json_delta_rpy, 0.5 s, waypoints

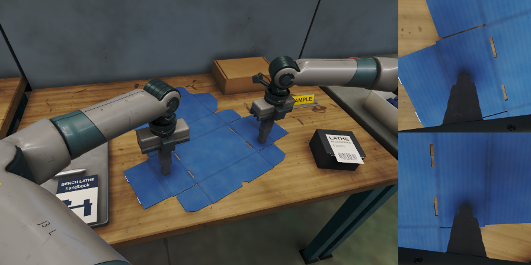R 604 -192 15, 0 0 -100, 1 -100 0, 0. L 602 157 15, -1 0 -100, 1 -100 0, 0. Base. Camera 151 288 612, 65 -33 -69, -41 -91 5

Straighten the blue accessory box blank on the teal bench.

{"right": {"position": {"x": 7.0, "y": -3.0, "z": 22.3}, "rotation": {"roll": -0.1, "pitch": 0.4, "yaw": -0.1}}, "left": {"position": {"x": 2.7, "y": -9.4, "z": 22.4}, "rotation": {"roll": -0.7, "pitch": 0.0, "yaw": -0.7}}, "base": {"forward": -0.1, "left": 0.0, "turn_left": 0.0}}
